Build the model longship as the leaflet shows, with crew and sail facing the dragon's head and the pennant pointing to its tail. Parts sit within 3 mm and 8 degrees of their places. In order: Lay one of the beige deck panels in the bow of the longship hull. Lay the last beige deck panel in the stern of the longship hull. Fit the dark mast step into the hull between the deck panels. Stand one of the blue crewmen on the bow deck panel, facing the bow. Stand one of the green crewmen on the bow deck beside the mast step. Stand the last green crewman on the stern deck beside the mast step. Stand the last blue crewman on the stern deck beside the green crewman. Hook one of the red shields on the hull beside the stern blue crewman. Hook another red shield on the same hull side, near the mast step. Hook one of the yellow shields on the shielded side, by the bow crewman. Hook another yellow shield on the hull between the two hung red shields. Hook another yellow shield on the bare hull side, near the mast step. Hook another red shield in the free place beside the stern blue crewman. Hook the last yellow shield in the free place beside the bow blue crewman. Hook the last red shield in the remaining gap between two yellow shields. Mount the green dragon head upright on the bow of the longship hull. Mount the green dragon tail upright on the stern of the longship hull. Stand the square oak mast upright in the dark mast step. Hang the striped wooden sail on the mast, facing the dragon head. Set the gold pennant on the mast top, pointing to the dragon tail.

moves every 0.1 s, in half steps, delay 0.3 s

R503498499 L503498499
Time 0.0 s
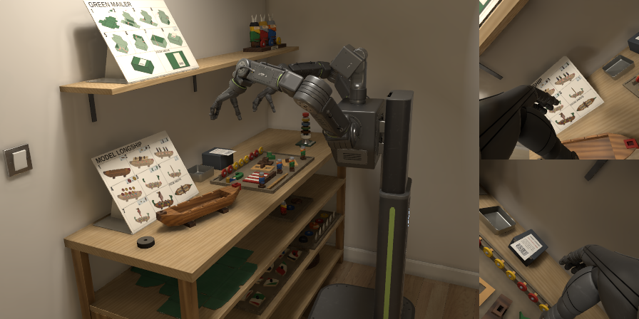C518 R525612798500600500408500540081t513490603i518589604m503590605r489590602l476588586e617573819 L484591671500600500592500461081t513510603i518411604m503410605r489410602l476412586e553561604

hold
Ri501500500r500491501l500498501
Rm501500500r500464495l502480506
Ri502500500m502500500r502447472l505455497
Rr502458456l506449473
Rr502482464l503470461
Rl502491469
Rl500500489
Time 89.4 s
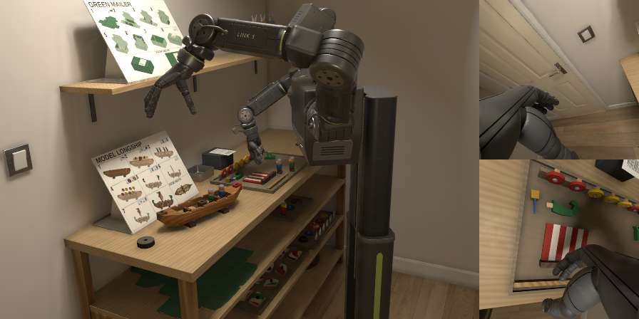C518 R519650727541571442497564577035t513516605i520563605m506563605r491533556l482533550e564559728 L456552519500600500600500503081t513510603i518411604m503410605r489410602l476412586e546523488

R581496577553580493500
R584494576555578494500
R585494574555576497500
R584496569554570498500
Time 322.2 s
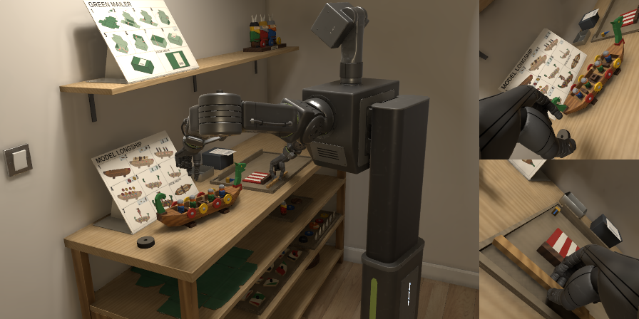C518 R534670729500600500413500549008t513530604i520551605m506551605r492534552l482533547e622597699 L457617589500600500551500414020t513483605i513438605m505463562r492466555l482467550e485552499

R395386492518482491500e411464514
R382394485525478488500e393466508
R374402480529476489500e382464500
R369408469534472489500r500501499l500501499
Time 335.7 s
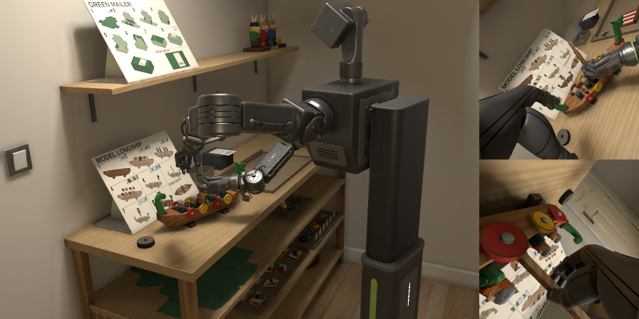C518 R459647649430498572429510431008t513529605i520551606m505550606r492535548l482535544e559605672 L457617589500600500551500414081t512508604i520413605m505411605r492466555l482467550e485552499

Rt500498500i500503500m500503500 Lt500488500i500512500m500512500
Rt500496500i500504500m500504500 Lt500492500i500512500m500512500
Rt500493499i500506500m500506500r500499503l500500501 Lt500495500i500505500m500512500
Ri500503500l501498503 Lt500497500i500504500m500505500
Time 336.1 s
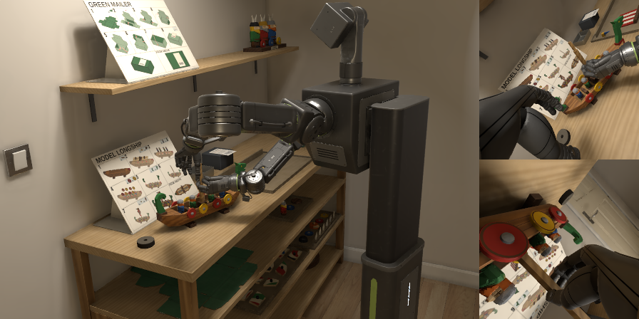C518 R459647649430499572429510431012t512527605i520553606m505552606r492535548l482535544e559605672 L457617589500600500551500414050t513491605i520430605m505427605r492466555l482467550e485552499

Rt500497500 Lt500497500m500504500
Rt500499500r500500502l500499502 Lt500499500i500501500m500501500
Rl500500501 Lt500496499i500503499m500504499l500500499
Rr500500502l500500501 Lt500498500i500501500m500501500l500501500
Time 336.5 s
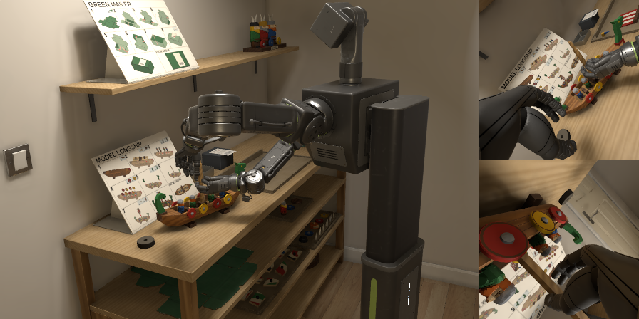C518 R459647649430499572429510431024t512521605i519558606m505558606r492534551l482533546e559605672 L457617589500600500551500414033t513484605i520439606m505439605r492466555l482467550e485552499

R512498493l500500501 Lt500496500i500502500m500502500l500500499
R522498481r500500502l500500501 Lt500500501i500499500m500499500l500500501
R538496480489508498500l500500501 L504486508500498500500t500501500i500499500
R549490488475516495500r500500502l500500501 L508472520501496498500t500501500
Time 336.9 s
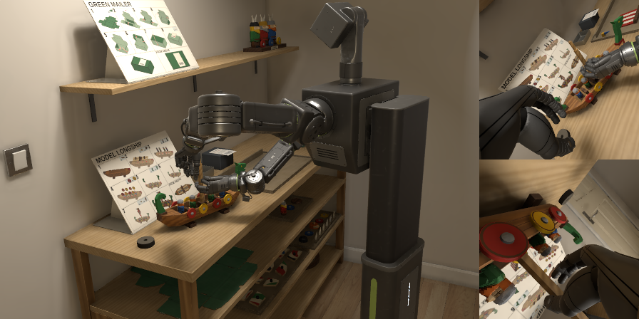C518 R459647649430498572429510431025t512521605i519558606m505558606r492534553l482533548e559605672 L457617589500600500551500414027t513481604i520441605m505441605r492466555l482467550e485552499

R562480508456530490500l500500501e528504526 L515462546501490498500
R571474527440542486500l500500501e536500536 L518460573503482495500e438670545
R574472538434546484500 L519466593506476494500e426718588
R570472540435546485500 L520474603506474494500e427684622
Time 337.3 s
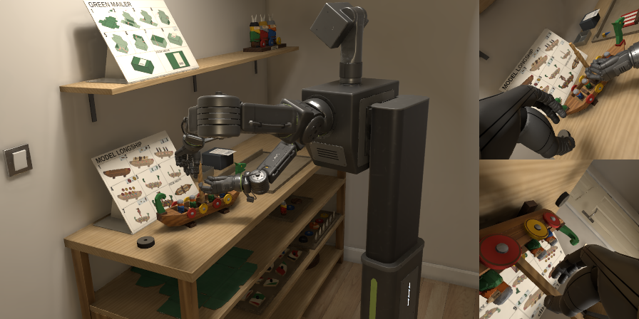C518 R465646647434506575425505434025t512521605i519558606m505558606r492534555l482533549e562607675 L458614591501600500552500415028t513481605i520440605m505440605r492466555l482467551e483556499

R564474541441542487500 L525480606505476496500e434586627
R559476538449538490500 L526484600505478496500e443508609
R555478533455534491500 L524488586504482498500e454466585
R550480529460530495500 L518492573504482498500e464456575
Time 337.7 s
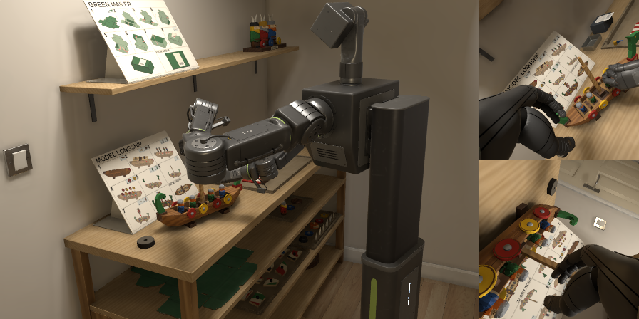C518 R478643653457542580410492456025t512521605i519558606m505558606r492534555l482533550e569607681 L460609606505600504563500423028t513481605i520440605m505440605r492466555l482467551e471586516

R545480523461528493500e506442538 L516494569504484498500e470456574
R560478536454534493500e491364559 L520498588505478496500e471452594
R583470556441546491500e516338573 L525500616509472494500e476444624
R607466577431558492500e562356573 L532504638509468494500e480440651
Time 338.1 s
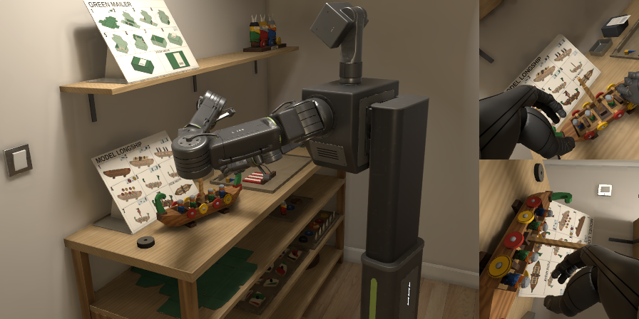C518 R488640658475565572403487478025t512521605i519558606m505558606r492534555l482533550e574605686 L464608622506600506572500430028t513481605i520440605m505440605r492466555l482467551e464580531

R624462584425564493500e601378566 L537506648511466495500e498440660
R635458586429564498500e629386559 L539512649511466495500e513438663
R642458586437562501500e660414545 L538518647511464495500e529434660
R643458585446556505500e686448529 L534526639512466496500e546438657
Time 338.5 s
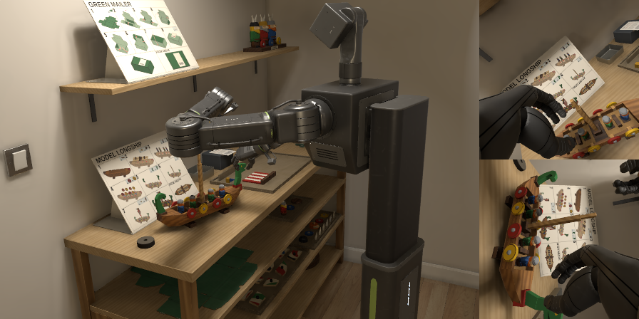C518 R502637667495587549401489509025t512521605i519558606m505558606r492534555l482533550e582580698 L468608642509599511582499443028t513481605i520440605m505440605r492466555l482467551e460570555

R644458583457548507500e702476509 L531530629511468498500e558448646
R645460581467536509500 L526536612511472498500e563462627
R645462581477526509500 L524540593509478497500e562476607
R642462579486514507500 L517544567507484497500e553488582
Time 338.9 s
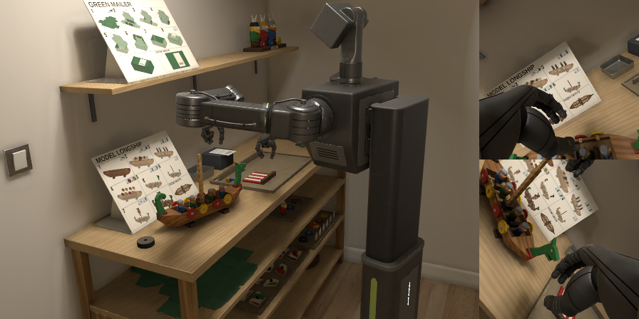C518 R526630681504599514411498545025t512521605i519558606m505558606r492534555l482533550e612569705 L473612668508598519592500461028t513481605i520440605m505440605r492466555l482467551e467559582

R635464575492504504500 L512546542506490499500e538504557
R620466565496496502500 L507536519
R604470556500490500500
R583476544503488499500
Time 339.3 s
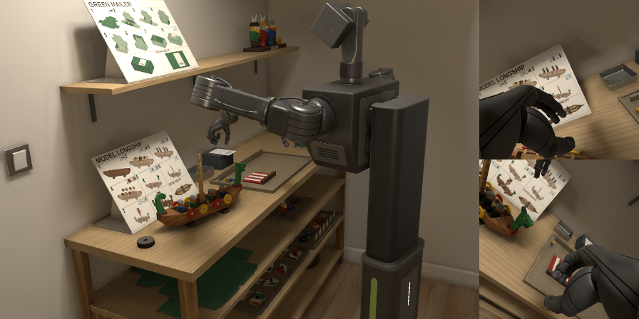C518 R551624695500600500418500557025t512521605i519558606m505558606r492534555l482533550e648569695 L477619684506597524596500474028t513481605i520440605m505440605r492466555l482467551e476555597

R566482535503486499500 L499502497
R543488522501490498500
R523492513
hold
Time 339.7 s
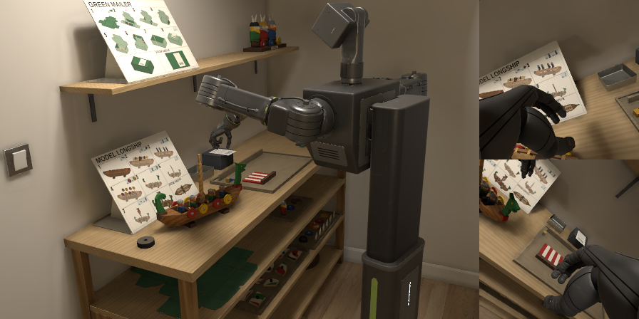C518 R569619704499600499415500553025t512521605i519558606m505558606r492534555l482533550e665572682 L478622686506597525597500475028t513481605i520440605m505440605r492466555l482467551e477556599

hold
hold
hold
hold
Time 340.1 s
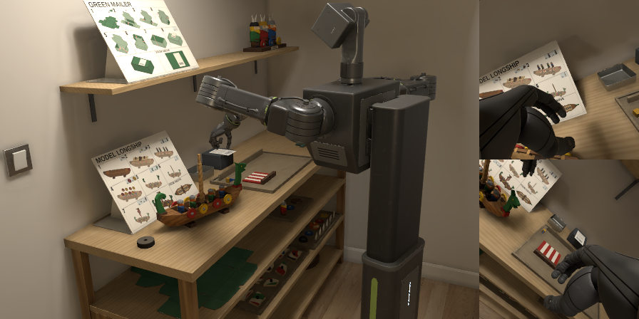C518 R573618707500600499413500550025t512521605i519558606m505558606r492534555l482533550e667573680 L478623686506597525597500475028t513481605i520440605m505440605r492466555l482467551e477557599

R501500496
R497500493 L499498494
hold
hold
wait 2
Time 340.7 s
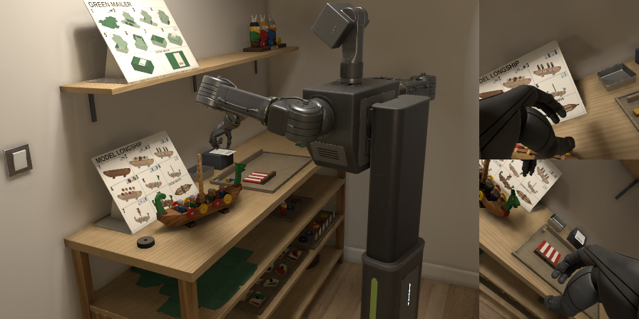C518 R573618707500600499413500550025t512521605i519558606m505558606r492534555l482533550e667573680 L478623686506597525597500475028t513481605i520440605m505440605r492466555l482467551e477556599

L499498497500498500500 B500499498
B503493488
B506482471
B510470454
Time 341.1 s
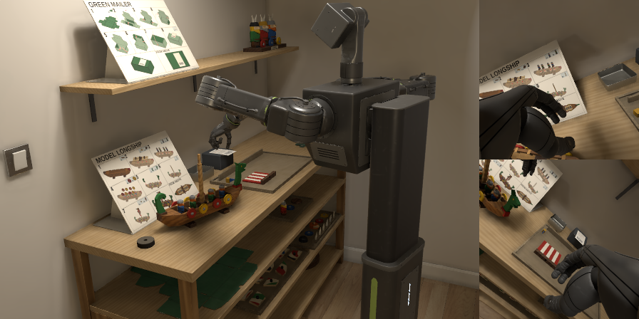C518 R573618707500600499413500550025t512521605i519558606m505558606r492534555l482533550e667573680 L478623686506597525597500475028t513481605i520440605m505440605r492466555l482467551e477556599

B512463442
B512460438
B511463442
B509470453
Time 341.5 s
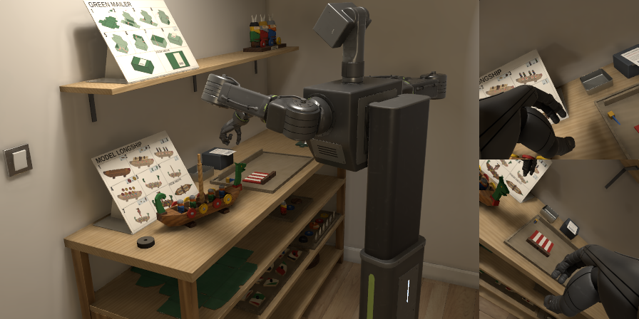C518 R592618717500600499420500560025t512521605i519558606m505558606r492534555l482533550e684573680 L495623707509597524593500464028t513481605i520440605m505440605r492466555l482467551e486557622

B506481469
hold
hold
hold
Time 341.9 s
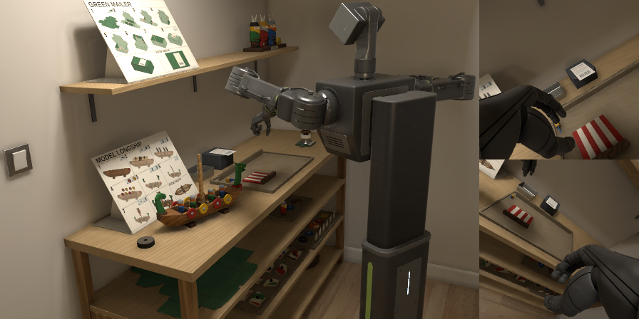C518 R621618728499600499429500570025t512521605i519558606m505558606r492534555l482533550e704573677 L523623732512597522588501452028t513481605i520440605m505440605r492466555l482467551e499556647

hold
hold
hold
hold
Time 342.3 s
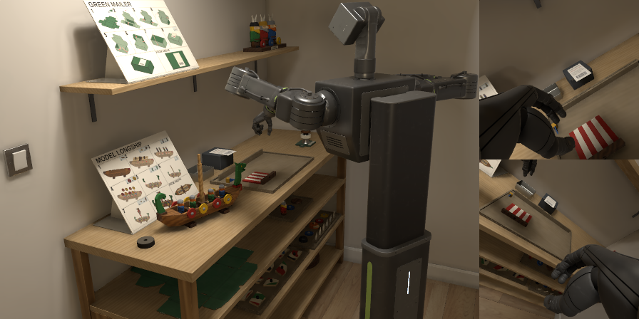C518 R618618726500600500429500570025t512521605i519558606m505558606r492534555l482533550e704573677 L521623730513597523587500451028t513481605i520440605m505440605r492466555l482467551e499556647

hold
hold
hold
hold
